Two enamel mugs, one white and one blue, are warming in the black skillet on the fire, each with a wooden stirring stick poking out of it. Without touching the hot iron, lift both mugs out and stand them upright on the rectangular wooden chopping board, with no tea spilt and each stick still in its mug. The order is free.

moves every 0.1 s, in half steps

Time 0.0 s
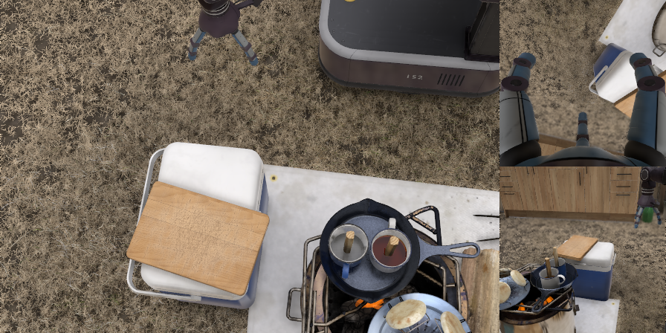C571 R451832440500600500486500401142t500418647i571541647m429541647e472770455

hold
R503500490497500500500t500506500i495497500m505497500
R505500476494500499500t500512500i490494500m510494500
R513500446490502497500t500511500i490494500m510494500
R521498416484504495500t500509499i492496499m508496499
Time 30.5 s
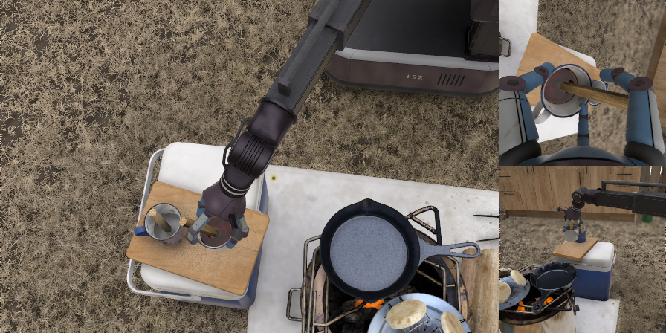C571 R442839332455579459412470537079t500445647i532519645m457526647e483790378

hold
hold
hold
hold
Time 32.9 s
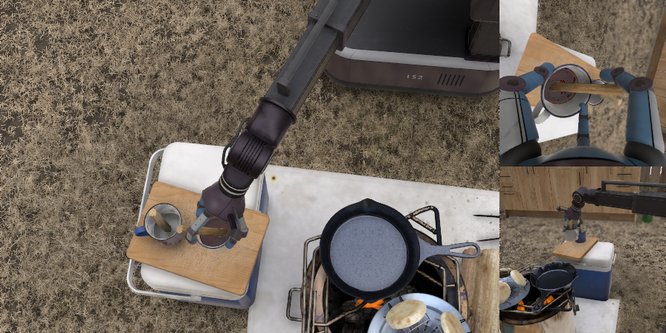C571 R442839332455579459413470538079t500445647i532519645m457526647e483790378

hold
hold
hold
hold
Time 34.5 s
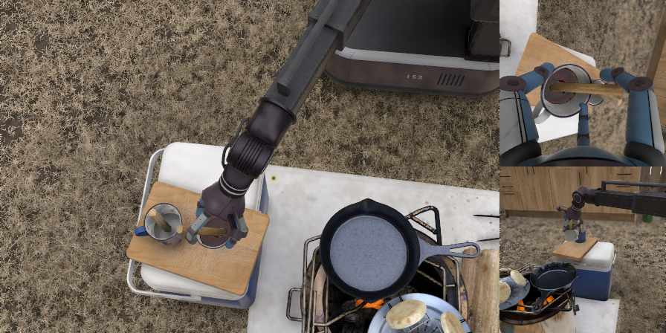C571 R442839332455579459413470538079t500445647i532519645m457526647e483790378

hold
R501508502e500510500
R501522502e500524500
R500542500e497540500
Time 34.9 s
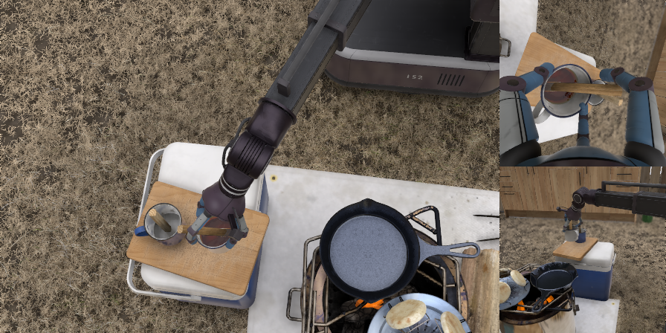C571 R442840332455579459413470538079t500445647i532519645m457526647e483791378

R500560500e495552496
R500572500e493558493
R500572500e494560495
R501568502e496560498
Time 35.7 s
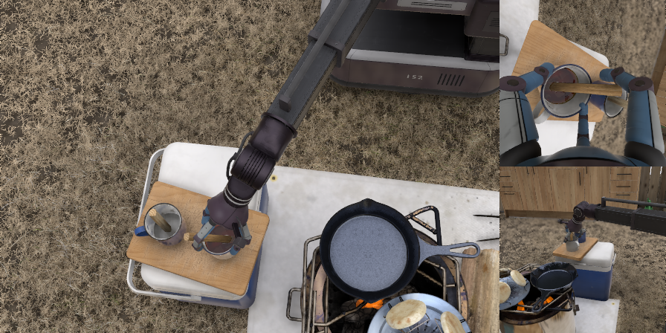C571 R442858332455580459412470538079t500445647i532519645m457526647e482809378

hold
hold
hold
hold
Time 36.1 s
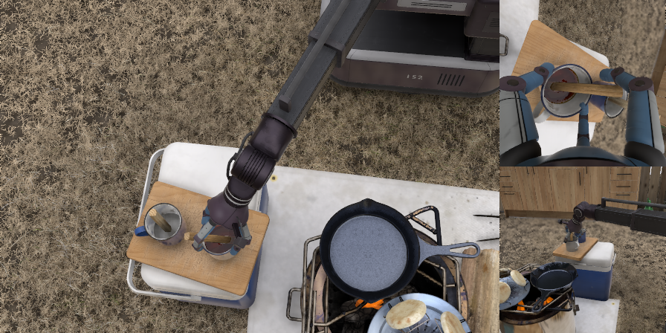C571 R442858332455580459412470538079t500445647i532519645m458527647e482809378

hold
hold
R500502500t500505500m505493499
Rt500501500m501498500
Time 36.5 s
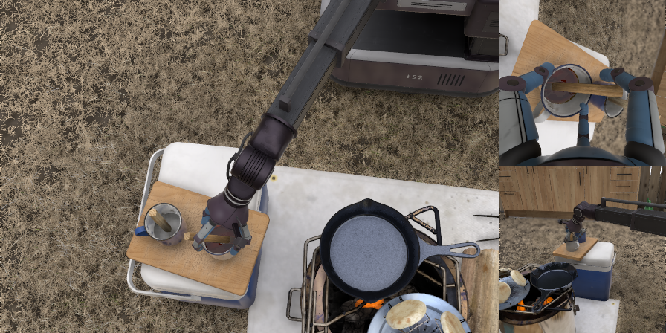C571 R442858332455580459412470538079t500445647i532519645m458527646e482809378

Rt500499500i501500500m499500500
Rt500498500i502501500m498500500
Rt500498500m498500500
Rt500498500i503502500m497501500
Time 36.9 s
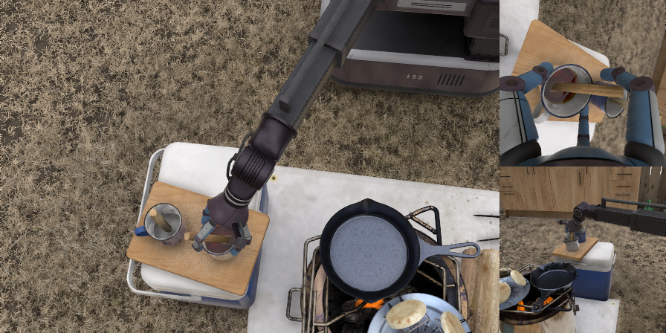C571 R442858332455580459412470538083t500443646i533519645m456528646e482809378

Rt500494500i509505500m493503500
Rt500489500i518511501m489504500
Rt500492500i519511501
Rt500497500
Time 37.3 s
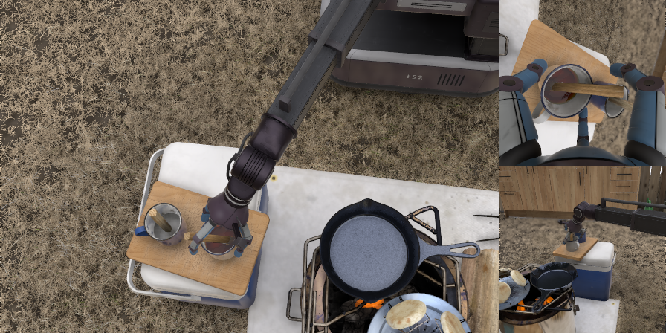C571 R442858332455580459412470538108t500433647i549529647m446532647e482809378

Rt500502500
Rt500503500
hold
hold
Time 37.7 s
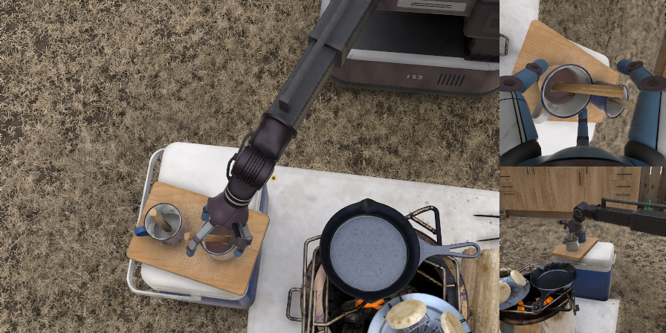C571 R442858332455580459412470538112t500436647i555532647m445532646e482809378

R501498502498500501500t500498500i502501500m498501500
R502492503496500505500t500498500
R509484509493500510500
R520470518486498518500
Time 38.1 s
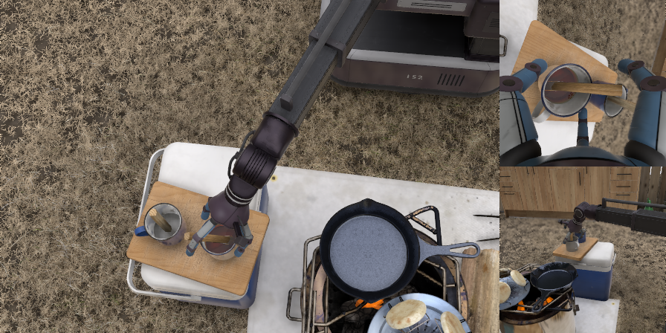C571 R443857332454578458413469538115t500434647i556533647m443533647e484809379

R533460528481498521500
R547454540478500524500
R559456554479500522500
R576466571485500516500
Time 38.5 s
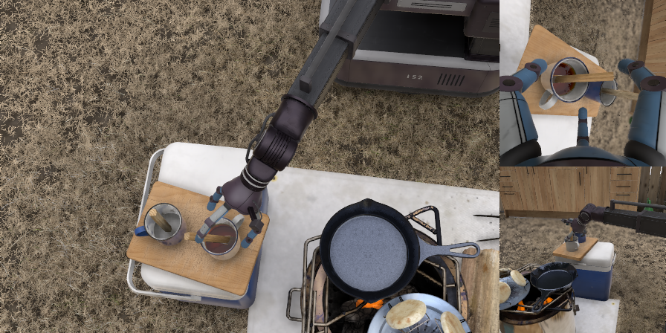C571 R449850337445567450417463542116t500434647i557533647m443533647e495809390

R591478585490500510500
R600488593
R601494592
R595498587
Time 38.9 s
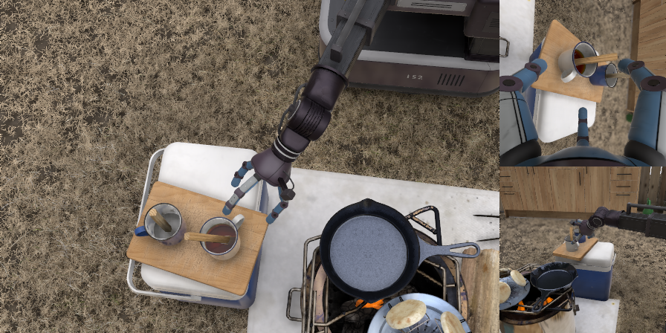C571 R464847351442562447419461543116t500434647i557533647m443533647e510809406

R582500576
R563502556
R540502538
R521502519
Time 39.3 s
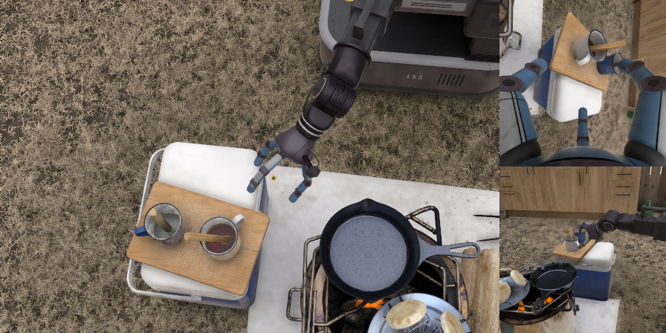C571 R475847362442562447419461543116t500434647i557533647m443533647e521809417

hold
hold
R500500500
hold
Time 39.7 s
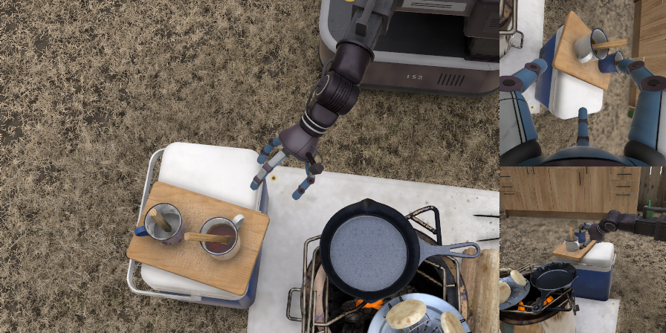C571 R476847363442562447419461543116t500434647i557533647m443533647e522809418

hold
hold
hold
hold
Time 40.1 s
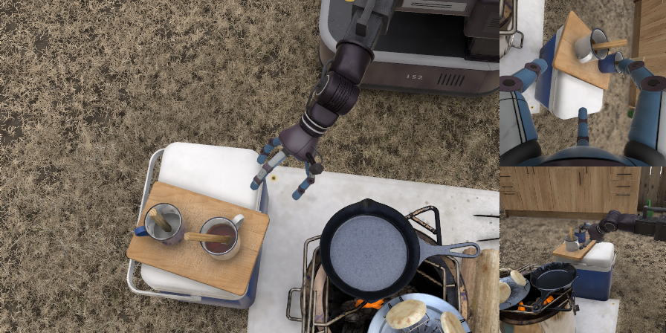C571 R476847363442562447419461543116t500434647i557533647m443533647e522809418

hold
hold
hold
hold
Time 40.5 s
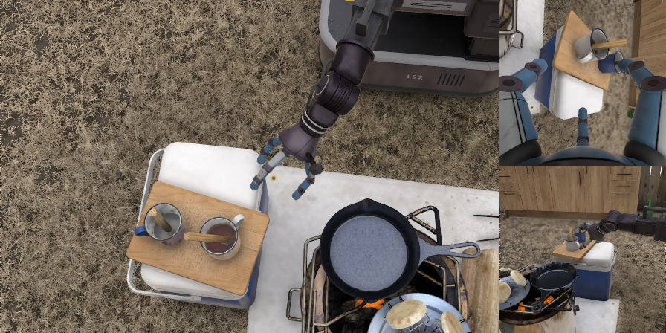C571 R476847363442562447419461543116t500434647i557533647m443533647e522809418

hold
hold
hold
hold
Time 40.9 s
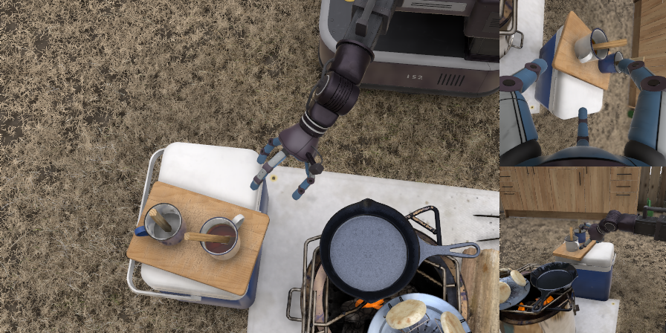C571 R476847363442562447419461543116t500434647i557533647m443533647e522809418

done
